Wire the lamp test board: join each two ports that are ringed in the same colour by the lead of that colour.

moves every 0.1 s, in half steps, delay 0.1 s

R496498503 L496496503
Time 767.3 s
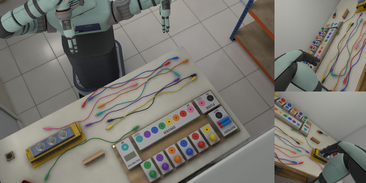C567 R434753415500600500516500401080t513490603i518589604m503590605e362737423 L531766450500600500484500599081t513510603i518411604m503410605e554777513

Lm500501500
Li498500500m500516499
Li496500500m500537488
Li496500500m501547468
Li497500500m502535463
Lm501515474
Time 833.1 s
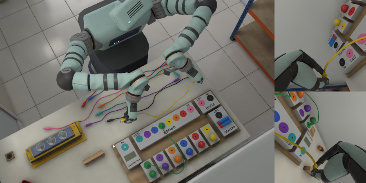C567 R490794341454588488522499402002t512528604i513549606m506537555e429757374 L572792388537590524430510570002t511471604i513450605m505463555e577748460

R568466481508496466500t501509497i502489496 L520474445472494523500t502490497i502510497e517534483
R570476481508496466500t501511497i502489496 L520482443472494523500t502489496i502511496m500500499
R571482479510496466500i502489496m500501499 L522488443472494523500
R571488477510496466500 L524496443472496523500
R571494475508496466500t501511496 L524500443472496523500
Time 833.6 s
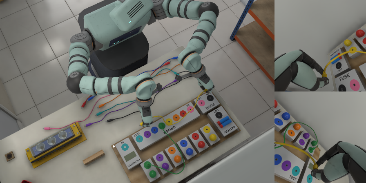C567 R510787335484599497525501403002t512529604i514548605m506538553e438761372 L577786371514599501423510563001t511470604i514451605m505463553e580755456

R571498475508496464500 L522504443472494523500
R571500477510496464500 L520510443472494523500
R569502477510496466500 L521516447470494524500
R567504478508496466500 L521522449470494524500
R563508478508496464500 L520532452472494523500
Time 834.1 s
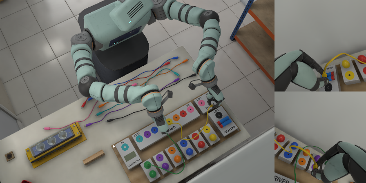C567 R531787328516598507529502404002t512529604i514548605m506538553e449768371 L583789354491596475417507556001t511470604i514451605m505463553e583763452

R561512479510496464500 L516544454472494523500
R557516479510496466500 L513556461472494523500
R556522482508496466500 L511566470475496521500
R548530485508496466500 L507566480481496518500
R537534489508498466500 L502560491486496513500t501491498i501509497e512538500
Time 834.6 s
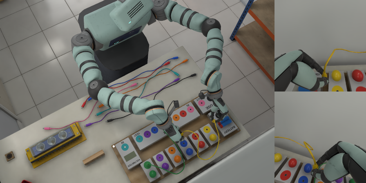C567 R549791322546587517533501406002t512529604i514548605m506538553e458777370 L588803342474584452414502551001t511470604i514451605m505463553e587776450

R519532494507498474500 L498542498491498508500t501495499i501505498e506522501
R504522499505498485500 L498524500494500503500t501496499i501504499m500500501e502516498
R498510502t500507498i501492497 L496508503e499514494
R497502505500500498500t500504499i500495498 L497502505m500500502
Rm500499501
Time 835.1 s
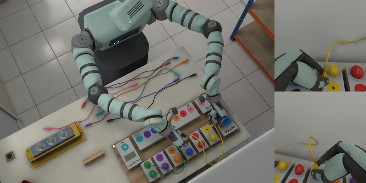C567 R554797320559578522535500406002t512529604i513549605m506538553e457785368 L587812341470579447413500550002t512471604i514450605m505463554e590781451

Rm500499502
L498496502
hold
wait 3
L487496496
L478498490498500500500
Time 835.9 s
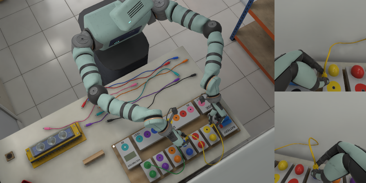C567 R554797321559578522535500406002t512528604i513549605m506537555e456785368 L588812341470579447413500550002t512471604i514450605m505463555e590781451

L478504490
L482510493498500500500
L489510498
R497496505 L496506501
L498504502
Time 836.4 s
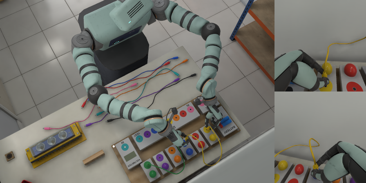C567 R554797320559578522535500406002t512528604i513549605m506537555e456785368 L584814338470579446413501549002t512471604i514450605m505463555e588783449

L496504503
L496504503
L498504502
hold
Lt500495499i500506498
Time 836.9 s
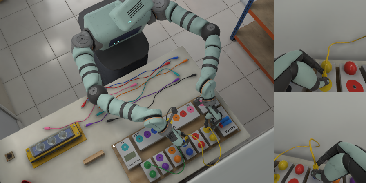C567 R553797321559578522535500406002t512528604i513549605m506537555e456785368 L583816338470578446413501550002t512471604i514450605m505463555e588783449

Lt500494498i501508497m500500499
Lt500492498i501509497
L498502502t500489496i501511496
L499504504t501482493i502517493
L501508504t502480492i504519492m500500499
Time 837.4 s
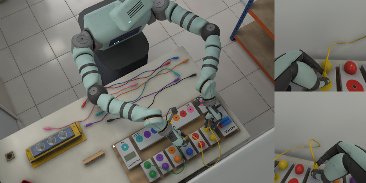C567 R553797321559578522535500406002t512528604i513549605m506537555e456785368 L583816338470578446413501550001t512471604i513451605m505463554e588784448

L500512502t502480492i504519491
L500512502
Lt501480492
L500508500
hold
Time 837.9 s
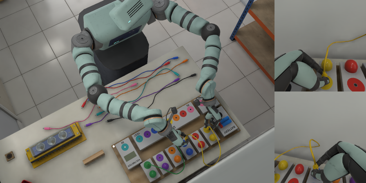C567 R553797321559578522535500406002t512528604i513549605m506537555e456785368 L584818339470578446413501549000t513470604i513452604m505463553e589784449

hold
hold
R495496507 L498500502t500482493i503516493
R492496512 L498498502t500484494i503514494
R487496519 L498496500t500485495i503513495
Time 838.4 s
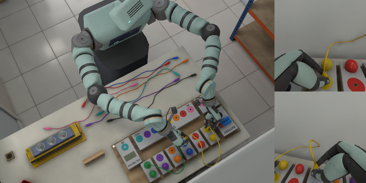C567 R553797321559578522535500406002t512528604i513549605m506537555e456785368 L584818339470578446413501550000t512470604i513452604m505463553e589785449

R483494528 L498494502t500489496i501510496
R479492532 L498494502t500496499i499504499
R479492532498500502500 L498494502t500501500i499500500
R482496534t500506499i501493498 L498494502i500499500
R482498534t500504499i501494498 L499492504t501502500i500499500
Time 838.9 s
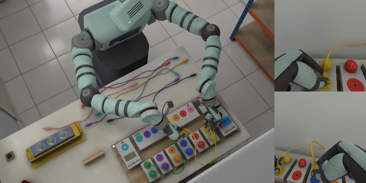C567 R549796328559578521534500406002t512528604i513549605m506537555e448785365 L584817339470579446413501550002t512471604i514450605m505463553e588784449

R479498532500498502500 L501488508t501502500i500498500
R478498535 L504484511t500503500i499497500
R478500535500500502500t500505499 L508470519t500504500m500500502
R479504532t500506498 L511454524500502500500i499498500
R481506532i501495499 L506438521500504500500i500498500m500501506
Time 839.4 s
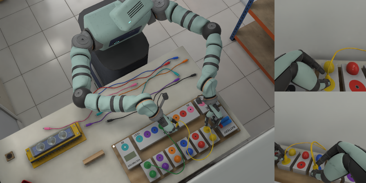C567 R544797336557579521534500406003t512528604i513549605m506537555e439784364 L585814341470578446413501549008t512475605i513447605m505463554e590782451

R481510532500498502500 L495430515500508500500m500500504e497474507
R481514530t500504499 L471442518500518500500i500499500m500500502e499478506
R484518525500500502500 L447458520500526502500m500500502e502486510
R488520521 L439472521500526502500
R489522518 L439484523500526500500
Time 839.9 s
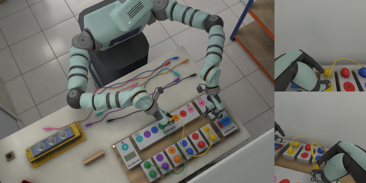C567 R539801344557580521535500406002t512528604i514549606m506537555e433785363 L580799346463578450420500560010t512477604i513445605m506463559e591776455

R492524514 L443492521500524500500m500500502
R495522507498500502500 L450496517500520502500
R497516505 L464496513498514502500m500500502
R499508504 L477496508500510500500
L489498506
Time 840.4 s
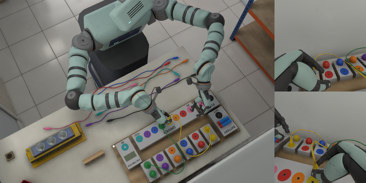C567 R537808347556580520534500406002t512528604i514549606m506537555e431787363 L565797350453578458434500575010t512477604i513445605m506464561e592775458

hold
hold
hold
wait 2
R500498500
hold
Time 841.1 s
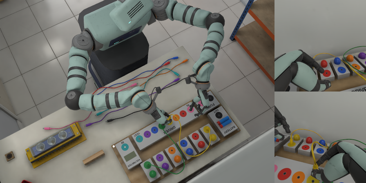C567 R537808347556581520535500406002t512528604i514549606m506537555e431788363 L564797351453578460435500576010t512477604i513445605m506464562e592775457

hold
hold
R500500502512500500500
R502506502522500500500
R500516500518500501500
R500522500513500502500
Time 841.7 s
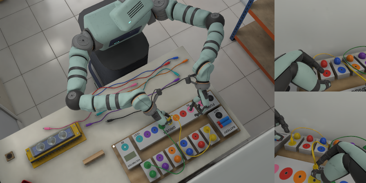C567 R538809347556578527535508407002t512528604i514549606m506537555e432788363 L564797351453578460435500576010t512477604i513445605m506464562e592775457

R500520502
R498516502
R498512502
R498508502
R498506502
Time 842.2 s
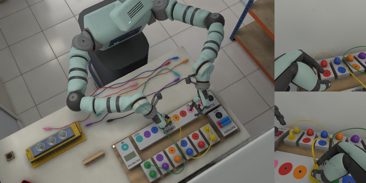C567 R538815347555577532534514407002t512528604i514549606m506537555e432791363 L564797351453578460435500576010t512477604i513445605m506464562e592775457

R498506502t502505499i501494498
R498506502
R498504502e506500501
R500502502t501507498i501493498
Rt501508498i501492498
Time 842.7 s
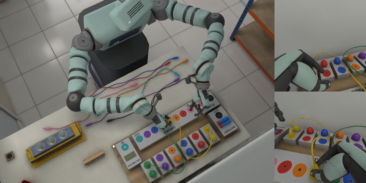C567 R538817347555577532534514407002t513527604i514548605m506537555e432792363 L564797351453578460435500576010t512477604i513445605m506464562e592775458

Rt501510497i501491497m500500499
Rt500511497i501490496
R498500502t501514495i502487494
R498504502t501521492i503481491
R500508502t502522491m500501499
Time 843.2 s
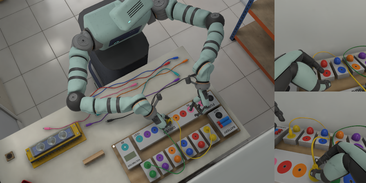C567 R538817347555577532534514407002t513528604i514547605m506537554e432792363 L564797351452578460435500576010t512477604i513445605m506464562e592775457

R500512502i503481491
R500512502t502521492
hold
R498510502
hold
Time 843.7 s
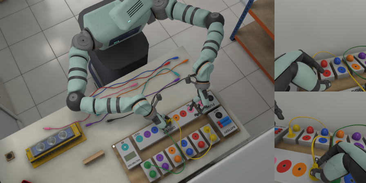C567 R538818347555577532534513407001t514528604i514547605m506538553e432792363 L564797351453578460435500576010t512477604i513445605m506464562e592775457

hold
R500510502
R498514502t501524490i504478489
R498514502t501525489
Ri504477488
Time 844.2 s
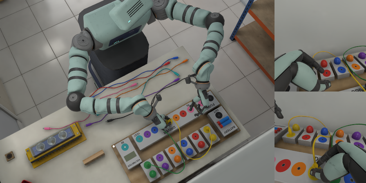C567 R538819346555577532534513407001t515528604i514547605m506538553e431793363 L564797351453578460435500576010t512477604i513445605m506464562e592775457

Ri504477488
R500510502
hold
hold
R500504502 L498492500502500498500
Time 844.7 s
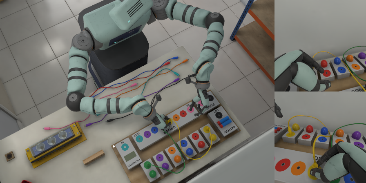C567 R538820346555577532534513407001t515529604i514547605m506538553e431793363 L564797351453578460435500576010t512477604i513445605m506464562e592775457

R500500502 L498488502503502493500
R500498502 L499486508508502486500
R501496504 L499484516511502482500
Rt501518493i503484493m499500501 L500484522511504480500
R498496502t500505498i500498498m499500503 L500486524512504479500
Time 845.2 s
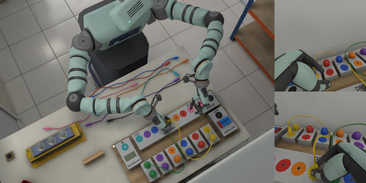C567 R538819347555577532534514407001t513529604i514547605m506538553e431793363 L564795353461585466437502577010t512477604i513445605m506464562e591772457

R498494502t499496500i499507500m500499505 L499490529512502477500
R498494502t499494500i499508500m500499508 L500492531512502477500
R494488499i499508501m500499507 L500494533512504479500
R489480496i500504501m500499504 L500496535512504479500
R482464493498500502500m500500501 L501498536512504479500
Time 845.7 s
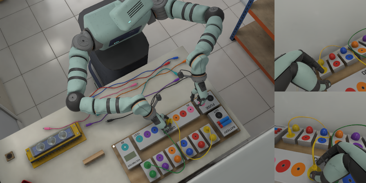C567 R537818346555577532534514407009t512524604i513555605m505537561e431792363 L565793361477594475440506580010t512477604i513445605m506464562e590767459

R480448491497500507500t501500500 L501498536512504479500
R484430493496500511500i500499500 L501500536512502479500
R487420498493498516500 L501500538512502479500
R480428504488498523500 L501500540512504479500
R469442508485500529500 L501502540512504479500
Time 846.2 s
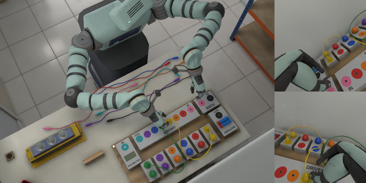C567 R533803344548582529534513407011t513523604i513556606m505537562e431782364 L566794371496599487444509582010t512477604i513445605m506464562e590762462

R459460508486500533500 L501504540512502479500
R451476509486500533500 L501502540512502477500
R447486510485500531500 L501504540512504479500
R443492510486500533500 L499504541512504479500
R443496510484500533500 L501506540512502479500
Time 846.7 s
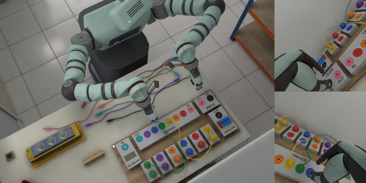C567 R519794346519597516530509405010t513523604i513556606m505537562e431770367 L568796383518598499449510585010t512477604i513445605m506464562e590759467

R443498510484498533500 L501506540512502479500
R441502511486498533500 L501508540512504479500
R439506511486500533500 L501508540512504479500
R439506511486500533500 L501510540512502479500
R441508513486500533500 L499510539512502479500
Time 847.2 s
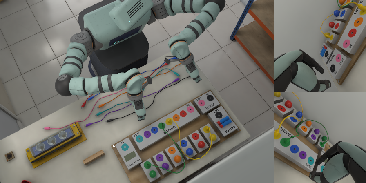C567 R502795348488599501529504404010t513523604i513556606m505537562e426764370 L569798394537592509454511588010t512477604i513445605m506464562e589756470

R441510513486500533500 L501514536512502479500
R441514511486500533500 L501516536512504477500
R443518510486500533500 L501518536512504479500
R445520510486500533500 L500520535512502479500
R449524509486500533500 L500524533512502479500
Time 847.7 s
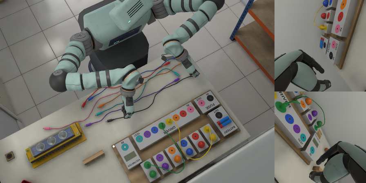C567 R484800350458590487529500404010t513523604i513556606m505537562e421759373 L571803405556581517458509590010t512477604i513445605m506464562e588753471

R449528509486500533500 L500528531512502479500
R453536511485500531500 L501534528512502479500
R459544510485500531500 L500538524511504480500
R469552508487500529500 L499538518509502484500
R477554506490500524500 L498536513508502488500
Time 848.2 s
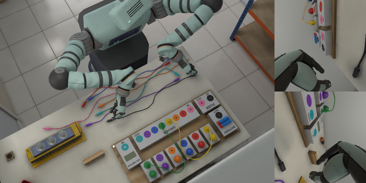C567 R471810351434571475530495405010t513523604i513556606m505537562e421757374 L571812412571566523463507593010t512477604i513445605m506464562e585752467

R487540504493500518500 L499526506504502491500
R497524505496500509500e528500499 L498516502503500495500
R499510504 L498506502
hold
hold
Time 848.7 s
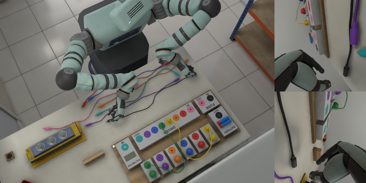C567 R468818352426561472531494405010t513523604i513556606m505537562e428757374 L572818413575561525464506593010t512477604i513445605m506464562e583753461

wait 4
L500498502
hold
L498498502
L498498502
hold
R500502502 L498502502
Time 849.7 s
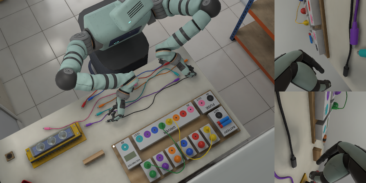C567 R468818352426562472531494405010t513523604i513556606m505537562e428757374 L572818413575562525464506593010t512477604i513445605m506464562e583753461

R500512502500502500500 L498512502
R498524502 L498524502
R498534502500504500500 L498536502
R498538500 L498538502
R498532500500502500500 L498532502
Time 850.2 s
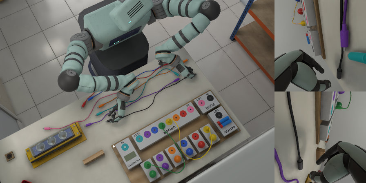C567 R468824352426562474529494404010t513523604i513556606m505537562e431759372 L572824413575562525464506593010t512477604i513445605m506464562e582756458

R498526502 L498526502
R499520504 L498520502
R499514504 L498514502
R500506502 L500508502
R500502502 L500502502t501500500
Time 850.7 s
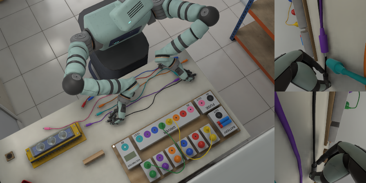C567 R468831352426562474528494404010t513523604i513556606m505537562e434763371 L571832413575562525464506593010t512477604i513445605m506464562e582759454

hold
Rt501500501
Rt501501501i500496500 Lt503498500i500502500
Rt501504501i500494500 Lt502495500i500504500
Rt501505500i500494500 Li500504500
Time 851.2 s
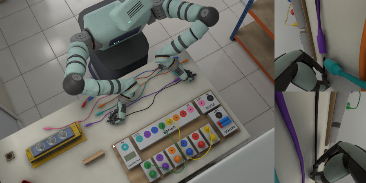C567 R468832352426562474528494404009t511524605i513554606m505537562e434763370 L571832413575562525464506593009t511477604i513446605m506464562e582760453

Rt502507500i501494500 Lt502495500i500505500
Rt502507500i501494500 Lt502495500i500505500
Rt502502499i501496499 Lt502495500i501506500
Rt502510497i501490496m500500499 Lt502495500i501507499
Rt503518493i503483492m500500497 Lt502497499
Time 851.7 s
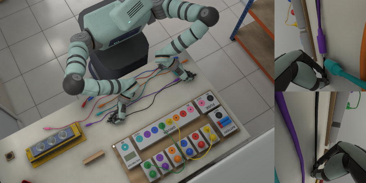C567 R468832352426562474528494404002t511527605i513548606m505537562e434763370 L571832413575562525464506593002t511471605i513449606m506464562e582760453

Rt504523490i504479489 Lt503489496i503514495m500500498
Ri504480490m500500497 Lt504481492i504521490m500500497
Rt504522491i504479490m500500497 L499500504500500500500t504479491i505524489
Lt503480492m500500497
Rt504515495i503485494m500500497
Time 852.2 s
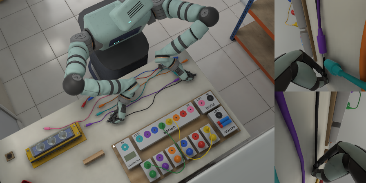C567 R468832352426562474528494404000t511529604i513547605m506537558e434763370 L572832413575561525464507593000t511469604i513451606m506464559e582760453

Rt504518494i503483493 Lm500500497
Rt504520492i503480491m500500498
Rt504521491i503478489m500500498 L500500502
R500496502t504518493i501480491m500500498 L500494500t503483493i504521491m500500498
R500484502502500498500t505516494i502482492m500501498 L498482500498500502500t503485494i503519492m500500498
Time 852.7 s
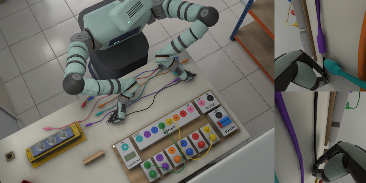C567 R468832352426562474528494404000t511530604i514548606m506537554e434763370 L571832413575561525464506593000t511469604i513451606m506463556e582760453

R505466503501498496500t504511497i502488496 L496464499496498503500t503488496i503516494m500500498
R509446506503498493500t503506499i501493498e479486506 L493442497495496505500t502493498i499510496m500499498
R514434508504498491500e475482509 L493426493492496510500t505495499i496507497
R518430507506498489500m500500501e477482510 L494420489488494512500i498507498m500499500
R523428504506498487500e481486510 L499418482486492513500m500500501
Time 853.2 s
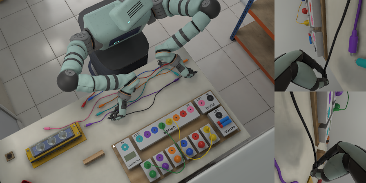C567 R471820352430567475529495404002t513528605i513548606m506538553e429758373 L570818411570567523461509592002t511471605i514452606m506462553e582754460

R531426500507498484500t501507498i501493498m500499502 L504414475484492515500i500507498
R538428499509498482500 L507416470481490520500t501493498
R544430498509496480500t500507498 L514424465478488522500m500500501
R552434497510496476500 L519434462476488523500t500493498
R560440493513496473500 L523444461476486523500t500492497i501508497
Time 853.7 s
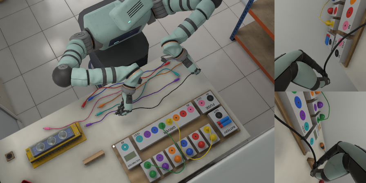C567 R480802352441578479531497405002t513528605i513548606m506537555e426753376 L571799404556581518451515586002t513471605i513451606m506463554e584749470

R565448488513494471500t501509497i502491497 L525456459476486523500t500491497i501509497
R569456487513494469500t501510497i502490497m500501499 L529466458476488523500t501489496i502510496m500500499
R570464485513496469500t501511497i502489496 L531474458476488523500t501488496i502511496
R572472485513496469500t501512496i501487495m500501498 L531480458476488523500t501487496i502513495m500500498
R572480485513494469500t502513495i502486494e541534482 L533486457476488523500
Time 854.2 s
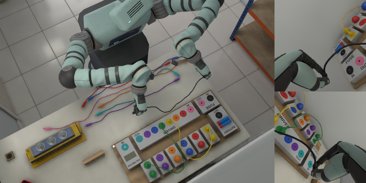C567 R502789348469594490535502406002t512528605i514548606m506538554e432755375 L579788390532595502435520573001t513471604i513451606m506462554e587752472

R574486482513494469500 L535490457476486523500
R574492480513494469500i502487495 L533494457474486523500
R574496480513494469500i502488495 L533500459474488523500
R574498482513496469500 L533502459476488523500
R574500482513496469500 L533506459476488523500
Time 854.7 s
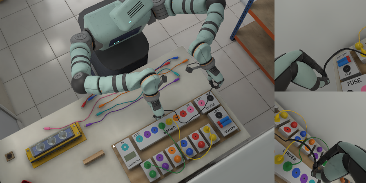C567 R524786343497600502540504408002t512528604i514547605m506538553e443762372 L588787377510598483422519559001t512471604i513452606m506462553e590757469

R572502481512496467500 L532512462476486523500
R570506481512496467500 L530518462474486525500
R568508481513494469500 L528522464474488525500
R566510484513494469500 L528532466476488523500
R562514485512496467500 L525542471476486523500
